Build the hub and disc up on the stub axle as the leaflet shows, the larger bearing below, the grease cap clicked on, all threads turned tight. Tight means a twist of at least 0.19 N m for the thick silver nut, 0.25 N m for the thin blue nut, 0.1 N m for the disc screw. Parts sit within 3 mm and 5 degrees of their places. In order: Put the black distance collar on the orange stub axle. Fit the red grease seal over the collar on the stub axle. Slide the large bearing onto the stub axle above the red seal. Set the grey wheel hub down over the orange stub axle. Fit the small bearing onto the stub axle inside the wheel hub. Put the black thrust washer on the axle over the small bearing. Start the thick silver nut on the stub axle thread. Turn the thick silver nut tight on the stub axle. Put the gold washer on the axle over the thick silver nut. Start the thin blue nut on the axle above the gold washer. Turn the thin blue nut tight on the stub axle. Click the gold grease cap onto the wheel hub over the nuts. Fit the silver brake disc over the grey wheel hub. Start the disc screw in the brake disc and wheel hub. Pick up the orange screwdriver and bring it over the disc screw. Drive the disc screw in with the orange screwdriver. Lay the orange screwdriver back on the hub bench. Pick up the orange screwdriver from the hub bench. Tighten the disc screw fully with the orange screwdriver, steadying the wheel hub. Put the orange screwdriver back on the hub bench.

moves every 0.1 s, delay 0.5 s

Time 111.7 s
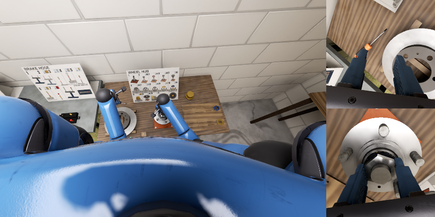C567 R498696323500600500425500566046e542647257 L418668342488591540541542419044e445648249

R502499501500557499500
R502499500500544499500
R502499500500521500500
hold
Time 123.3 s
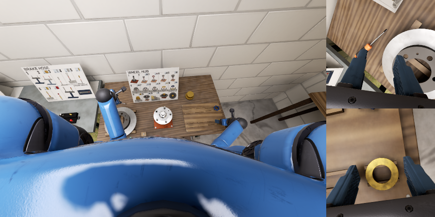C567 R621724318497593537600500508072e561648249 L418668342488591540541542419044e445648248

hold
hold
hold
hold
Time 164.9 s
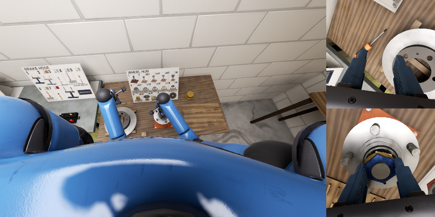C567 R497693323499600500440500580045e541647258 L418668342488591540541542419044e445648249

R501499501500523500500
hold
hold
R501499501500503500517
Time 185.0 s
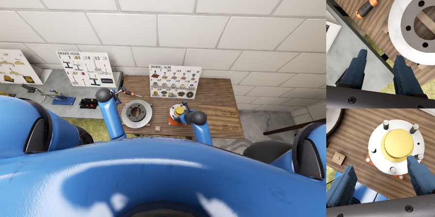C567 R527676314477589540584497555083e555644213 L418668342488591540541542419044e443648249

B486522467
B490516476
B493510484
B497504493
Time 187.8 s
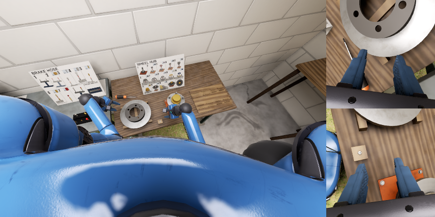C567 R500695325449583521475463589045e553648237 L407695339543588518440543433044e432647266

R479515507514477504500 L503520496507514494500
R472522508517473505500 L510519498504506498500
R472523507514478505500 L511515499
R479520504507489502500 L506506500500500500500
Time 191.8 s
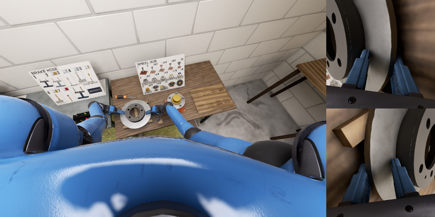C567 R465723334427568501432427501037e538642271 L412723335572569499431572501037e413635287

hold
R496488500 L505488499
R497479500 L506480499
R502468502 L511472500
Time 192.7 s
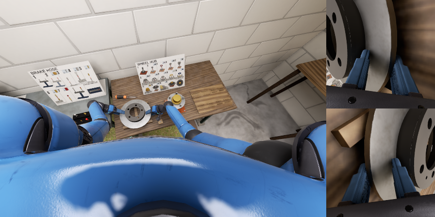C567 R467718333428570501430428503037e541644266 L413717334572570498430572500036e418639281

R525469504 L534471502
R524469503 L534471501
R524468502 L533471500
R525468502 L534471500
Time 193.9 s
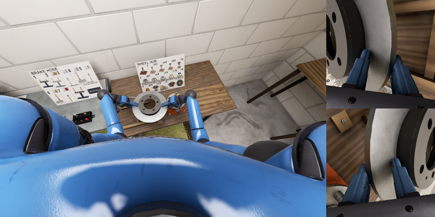C567 R503688337428570500430428502037e551647256 L450687338571570499430571499036e439647264

R530490511 L539491509
R529491511 L538492510
R528492511 L537493510
R526493511 L536493510
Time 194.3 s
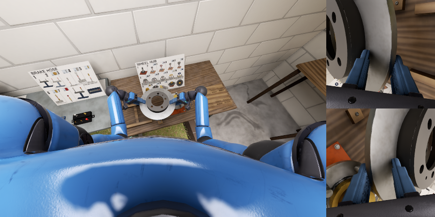C567 R517683340428570500430428502037e553647259 L463683341571570499430571499036e441647264

R524494512 L534494510
R523495512 L533495511
R521497512 L531497511
R519498512 L529497511
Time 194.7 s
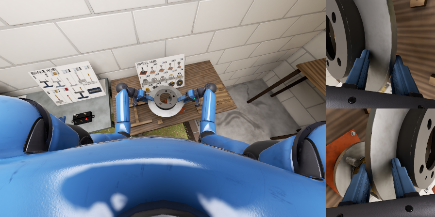C567 R533683346428570500430428502036e557644267 L479683346572570498430572499036e443647267

R514497510 L524496509
R509495507 L518493507
R502493502 L512491502
hold
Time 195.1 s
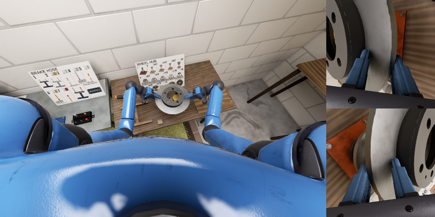C567 R546685351428569500431428502036e563641274 L492685352572570499430572499037e445646272

R494491498
hold
R494492499 L504491498
R495499498502500498500 L505498498502502502500
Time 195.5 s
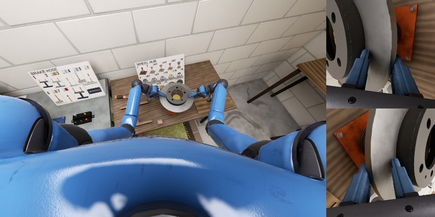C567 R552687354428569500431428502036e565638278 L498687355572570498430572499037e446645275

R494507498503500498500 L504505498503502502500
R494515498 L504513497
R494518498 L505516498
R495515498 L505513498
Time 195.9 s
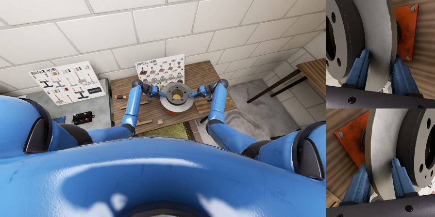C567 R552687355428569500431428502036e566638279 L498687356572570499430572499037e447645276

R495508499 L505506499
R495500500 L505498499
hold
R495491499 L505489498
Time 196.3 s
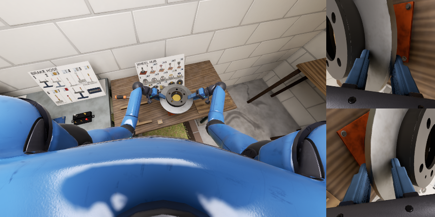C567 R552695355428569501431428501035e566638279 L498695355572570500430572500037e446645275

hold
R495492499
R496496499 L506494499
R496501499 L507499498
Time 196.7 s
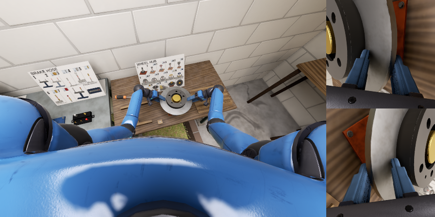C567 R552701354428569501431428501035e567637281 L498701355572570499430572500037e447644276

R496505499 L506503498
R495506499 L506504499
R495507500 L505505499
R495506500 L505504499
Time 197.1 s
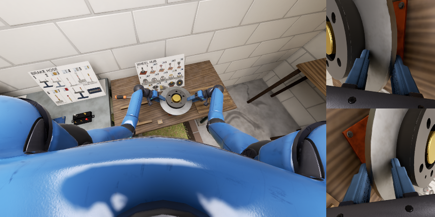C567 R552701354427569501431427501035e567637281 L498701355571570500430571501037e447645276

R495505500 L505503499
R495504499 L505501499
R495503500 L505500499
R495502499 L505500499
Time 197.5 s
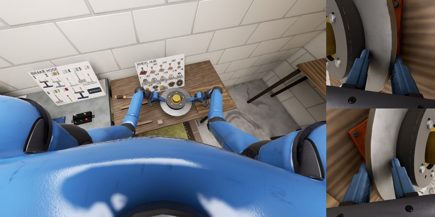C567 R552707354428569501431428501035e568636283 L498708355572570500430572501037e447644278

R495503499
L505501499
hold
hold
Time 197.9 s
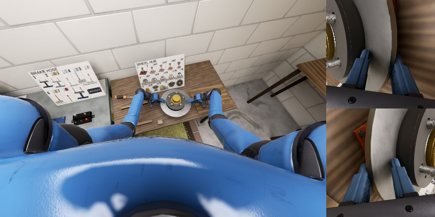C567 R552712355427569502431427501035e569634287 L498712355572570500430572501036e447643280

R497503499 L503501499
R499503499501500497510 L501501499500501503510
R500503499501500497509 L501501499500500503508
L501501499500500504500
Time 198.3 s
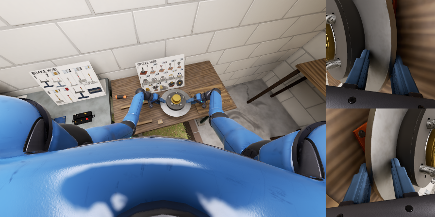C567 R553712356427569502431427500035e570633289 L498712357572569500431572502036e448643282

hold
hold
L499499500
hold
hold
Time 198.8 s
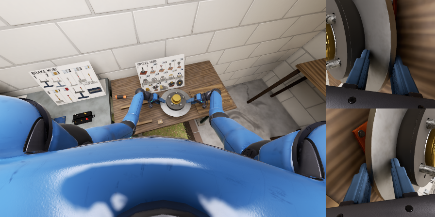C567 R553712355427568503432427500045e570633289 L499712356573569500431573501045e448643282

hold
hold
hold
R508493500 L492491500
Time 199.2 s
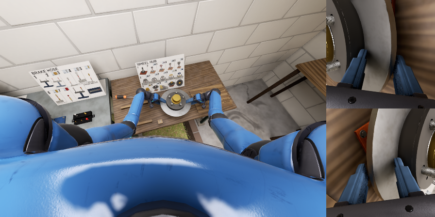C567 R552712356428570503430428500044e569634288 L499712356571571500429570502044e448643282

R515486497500500499497 L483483499501500501500
R513486484500499497500 L473479497502498504500
R507489469501498494494 L465477494503497508500
R501493456502498492500 L458476492504495512500
R496498447502498491500 L450475490506493516500
R490501443502497490500 L446474488507493518500
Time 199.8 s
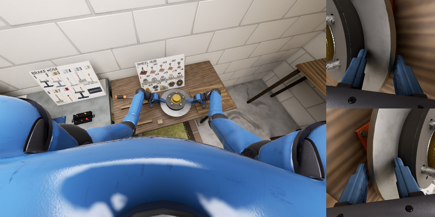C567 R554711355429570503430429500044e570634287 L497711356570571500429570502044e447644281

R486501444502497489496 L445473489506493518500
R479502447501497489500 L445473490506492518500
R471502452501496489497 L445473490507492519500
R464501458501496489500 L444473490507492519500
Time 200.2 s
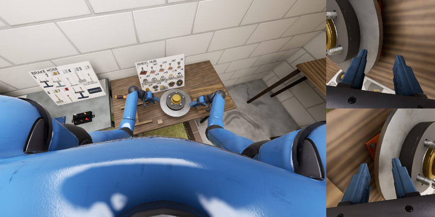C567 R557707340436577503423436497038e561645264 L479699354559581508419559501044e444647267

R458501463501497490500 L444472489507492518500
R455501469501497490500 L446472489506493518500
R453502475501496490500 L448473490506493518500
R453503483501496490500 L456477492505494515500
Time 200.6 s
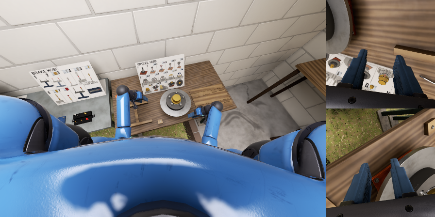C567 R549707317450587502413451492031e550648238 L455687349533591523406535496044e444648257

R453505492500497490500 L469484495504495511500
R453507503500497490500 L480490497503497508500
R454509517500496489500 L490495499
R456511529500496489500
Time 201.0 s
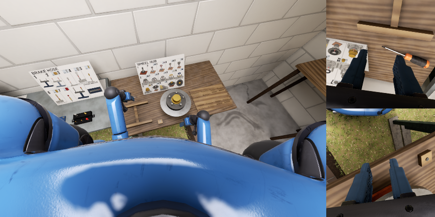C567 R531708302466594501407466487031e554646220 L431675345504593535401510487044e445649251

R460512537500497490500
R466511536500497491500
R476508528500498494500
R485504518500499496500
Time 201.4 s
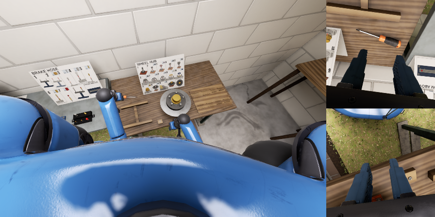C567 R510711300482598501403483481031e557648232 L418668342488591541402496481044e445648249

R494501508
hold
hold
hold
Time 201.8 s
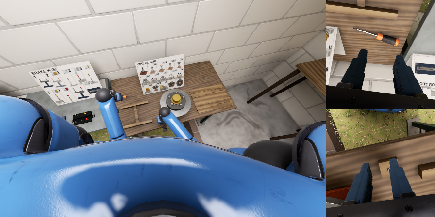C567 R494716314498600500403498476031e543647253 L418668342488591541402496481044e445648249

R500510500
R500520500500499500500
R500520499
R500515499
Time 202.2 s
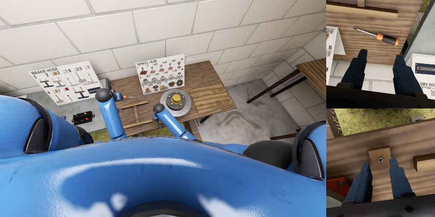C567 R491717318500600500403500476031e540647256 L418668342488591541402496481044e445648249

R500509500
hold
hold
hold
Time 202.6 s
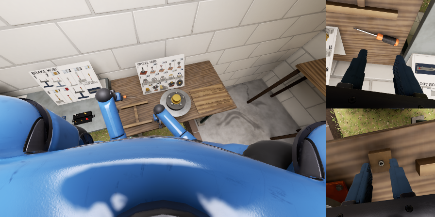C567 R492721318500600500403500475031e540647256 L418668342488591541402496481044e445648249

R500501500500500500469
hold
L500500500
hold
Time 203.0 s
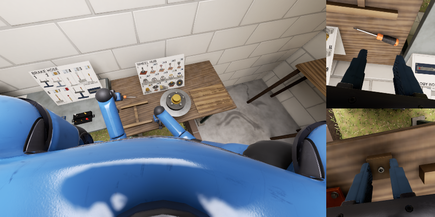C567 R491725318500600500403500475031e539646258 L418668343488591541402496481044e445649249

hold
hold
hold
hold
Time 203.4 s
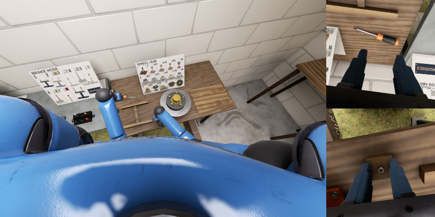C567 R491725318500600500403500475031e540646257 L418668342488591541402496481044e445648249

R500490501
R500477503501502501500
R501464511502506501500
R502455519503509502500
R501450525503511503500
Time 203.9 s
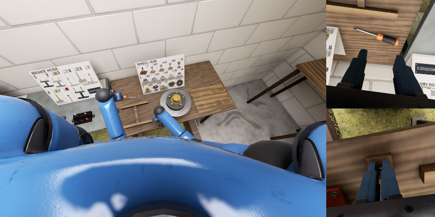C567 R491725318500600500403500475010e539646257 L418668342488591541402496481044e445648249

R501449528504513503500
R502449529504513503500
R503451529504513503500
R506452532503514503500
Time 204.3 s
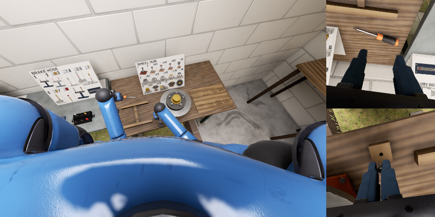C567 R492710323498600503402498483010e541647257 L418668342488591541402496481044e445648249

R511456535502514503500
R518465539500515502500
R525474543499515501500
R532484544497515500500
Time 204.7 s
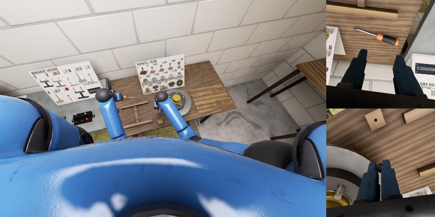C567 R493688335494599510400494502010e538645263 L418668342488591541402496481044e445648249

R537494543496514499500
R540504539495514498500
R543512532495515497500
R543523518496515498500
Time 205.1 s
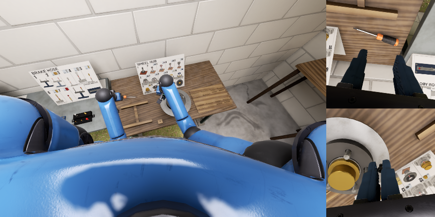C567 R499673350493599512403490522010e536642273 L418668342488591541402496481044e445648249

R541533504496515498500
R534538494497513499500
R526537490498509499500
R514531492499505499500
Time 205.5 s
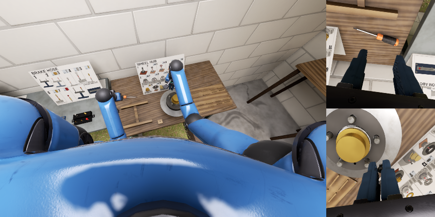C567 R519673369497600505412495546010e539633291 L418668342488591541402496481044e445648249

R505523497
R500512500
R499504500
hold
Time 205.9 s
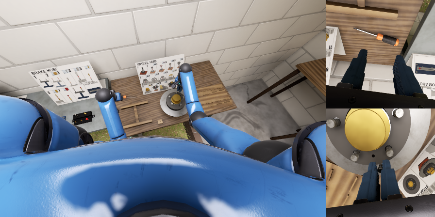C567 R534689368499600500422499563010e545635289 L418668342488591541402496481044e445648249

hold
hold
hold
R500503500502500499500
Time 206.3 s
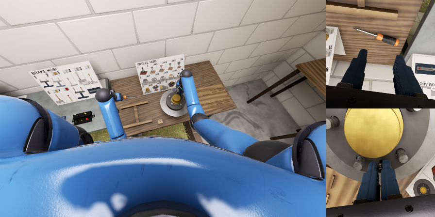C567 R535695368500600500423500564010e546635288 L418668342488591541402496481044e445648249

R499507500504500498500
R499508500
R500507500
R500507500501500500500
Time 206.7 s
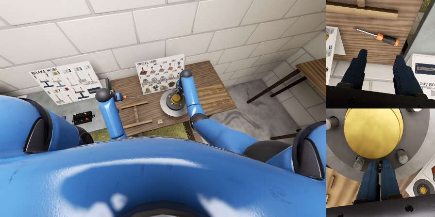C567 R535695368500600500423500564010e545635288 L418668342488591541402496481044e445648249

R500507500
hold
hold
R501501500500500500510
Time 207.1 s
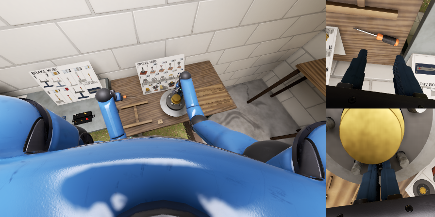C567 R535698368502600503423499564010e545636287 L418668342488591541402496481044e445648249

R501501500500500500508
hold
hold
hold
hold
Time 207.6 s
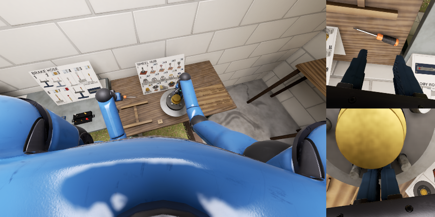C567 R535700368502600504423499564010e545637286 L418668342488591541402496481044e445648249

hold
hold
hold
hold
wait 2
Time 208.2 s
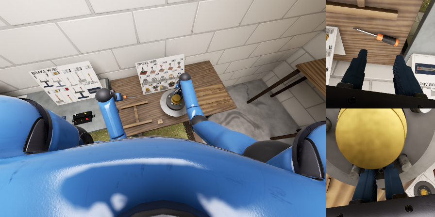C567 R535700368502600504423499564018e545637286 L418668342488591541402496481044e445648249

R499500500
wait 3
R500488500
R501476499500501500500
R509469494501503499500
